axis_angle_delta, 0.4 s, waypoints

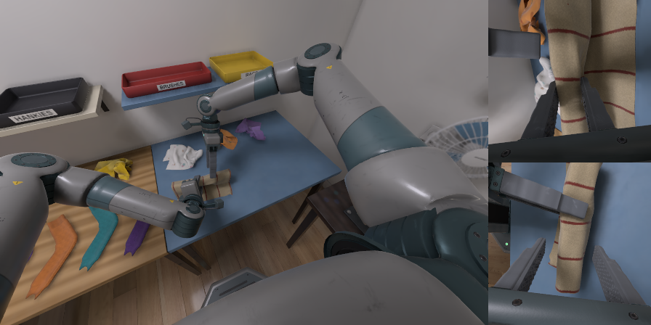R 566 -66 113, -30 21 -93, 95 -4 -32, 72. L 555 -2 73, 83 -18 -53, -54 2 -84, 32. Base. Head -23 49. Camera 128 -30 646, 60 -25 -76, -38 -92 0

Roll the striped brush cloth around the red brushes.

right position: -0.2 -1.2 0.3; rotation: 0.69 -0.71 -0.17 3.9; gripper: 6.9
left position: 0.8 -0.1 -0.2; rotation: 0.04 1.00 0.00 12.0; gripper: 2.7
base: 0.0 0.0 0.0
